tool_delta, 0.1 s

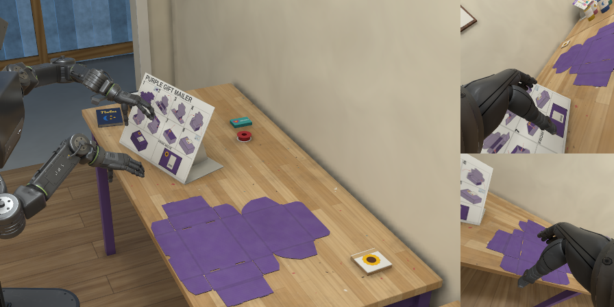R -321 1106 1786, 20 94 26, 96 -25 15, 81, tips 13 -10 103, 18 89 104, 3 90 105, -11 90 102, -24 88 86. L -322 1100 2142, 34 94 -6, -92 34 17, 81, tips 13 10 103, 18 -89 104, 3 -90 105, -11 -90 102, -24 -88 86. Base. Camera 2118, 0 50 87, 100 0 0

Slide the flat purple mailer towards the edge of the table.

R434485477491478498500t500500500r500500500 L500500500
